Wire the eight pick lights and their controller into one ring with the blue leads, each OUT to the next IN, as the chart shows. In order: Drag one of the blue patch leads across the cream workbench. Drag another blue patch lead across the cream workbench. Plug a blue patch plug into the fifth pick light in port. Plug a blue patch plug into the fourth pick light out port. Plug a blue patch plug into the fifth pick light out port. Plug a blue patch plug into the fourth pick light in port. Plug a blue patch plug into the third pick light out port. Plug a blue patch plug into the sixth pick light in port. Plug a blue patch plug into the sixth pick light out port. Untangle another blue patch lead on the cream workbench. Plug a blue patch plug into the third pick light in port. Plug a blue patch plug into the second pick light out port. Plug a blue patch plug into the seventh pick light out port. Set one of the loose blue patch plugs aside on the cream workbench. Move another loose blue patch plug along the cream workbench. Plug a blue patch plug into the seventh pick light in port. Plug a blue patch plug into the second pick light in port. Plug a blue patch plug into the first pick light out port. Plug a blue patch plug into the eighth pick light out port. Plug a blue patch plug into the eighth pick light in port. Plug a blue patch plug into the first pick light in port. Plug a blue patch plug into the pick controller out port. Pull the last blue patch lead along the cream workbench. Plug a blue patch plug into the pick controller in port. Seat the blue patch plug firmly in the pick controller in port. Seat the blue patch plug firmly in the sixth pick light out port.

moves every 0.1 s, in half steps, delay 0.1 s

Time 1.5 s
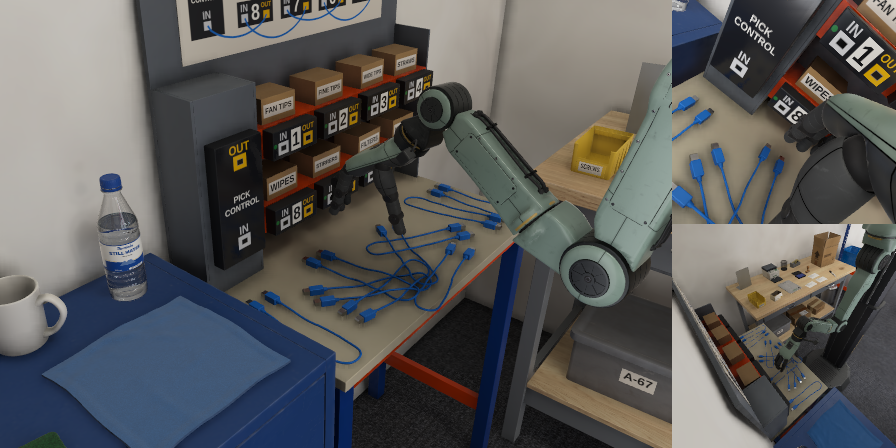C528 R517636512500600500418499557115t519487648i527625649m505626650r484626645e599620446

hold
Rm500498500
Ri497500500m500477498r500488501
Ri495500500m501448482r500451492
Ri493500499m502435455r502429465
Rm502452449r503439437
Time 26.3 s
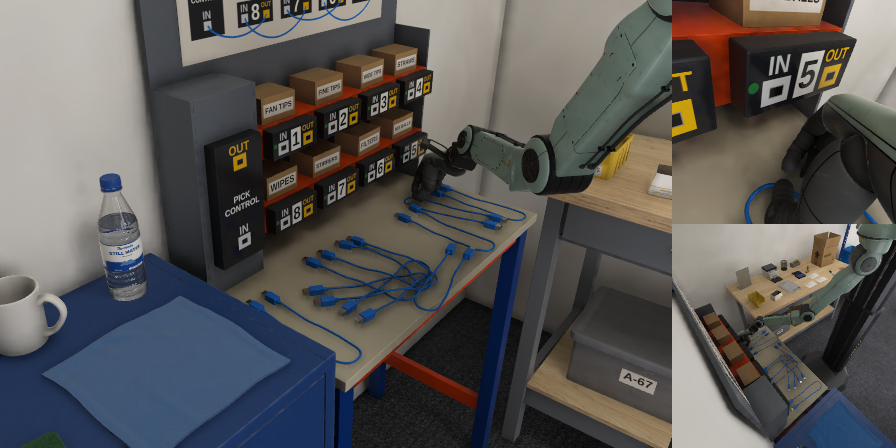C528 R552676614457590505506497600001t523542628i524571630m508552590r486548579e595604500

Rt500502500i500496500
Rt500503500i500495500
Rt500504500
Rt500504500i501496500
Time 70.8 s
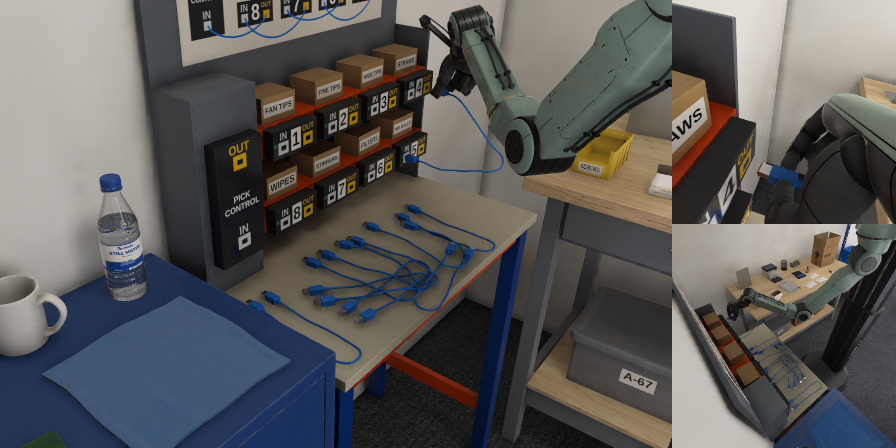C528 R565614625466590529564500577003t522540629i524570631m508555575r486552567e589598506

hold
hold
R495498503501498496500
R490498508500494494500
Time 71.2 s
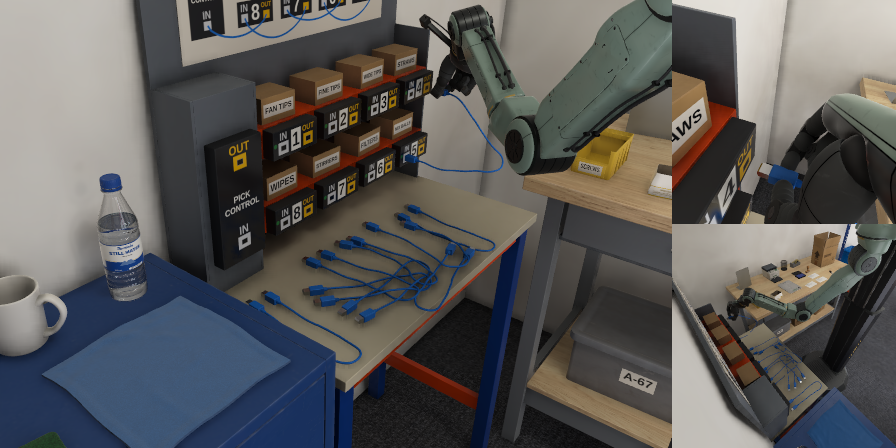C528 R565614625467590529564499577003t522540629i524570631m508555575r486552567e589597507

R487498509500494494500
R487496509501496496500
R487496509
R490500508
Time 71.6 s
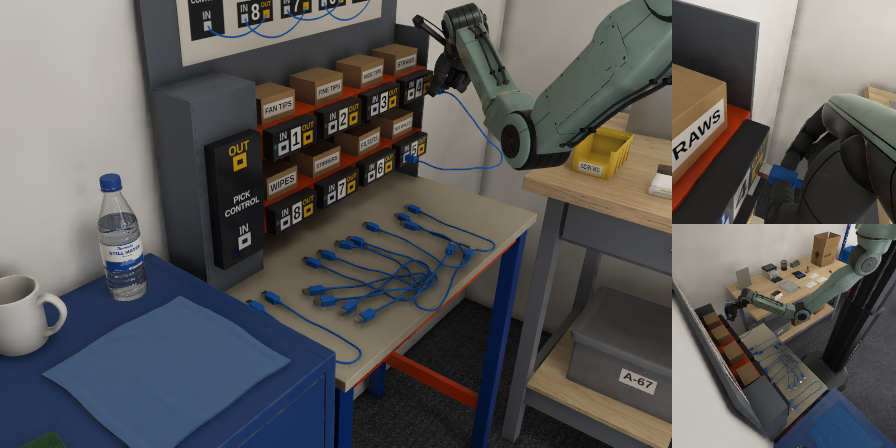C528 R562613628469591528561497579003t522540629i524570631m508555575r486552567e587595509

hold
R498500501t503510496i502489494
R498500501t503512495i502488493
Rt503514494i503486492
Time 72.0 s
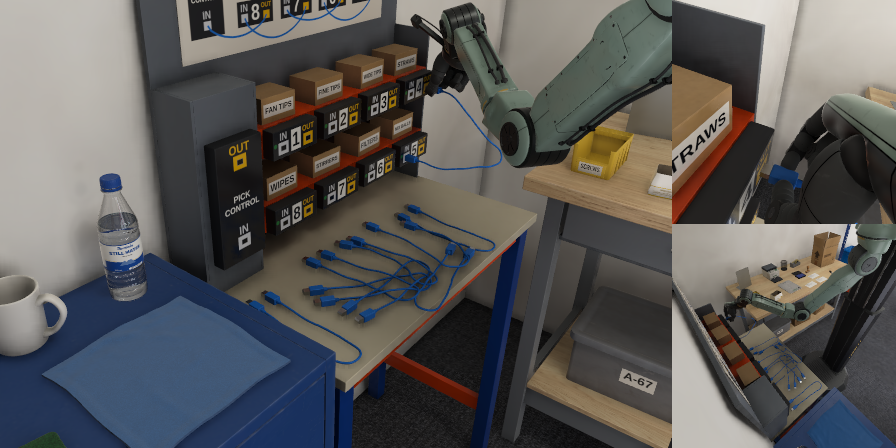C528 R562614628469591528561497579003t522540628i524570631m508555575r486552567e587595509

Rt504517492i504483490
R495500503500502500500t504518491i504482489
R493500504499504502500t504519490i504481488
R490500506499506502500
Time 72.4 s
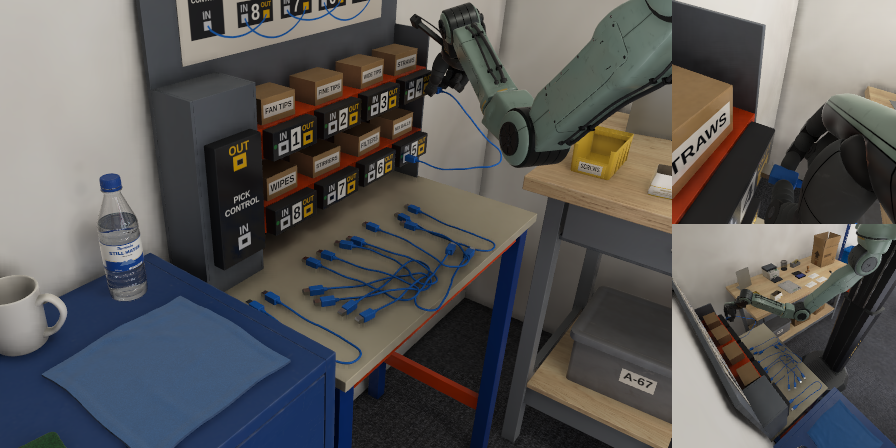C528 R561614628468591528562498578003t522540628i524570631m508555575r486552567e586595509

R488500507499506502500
R488498507499506502500
R486498507499506502500
R483498508499504502500
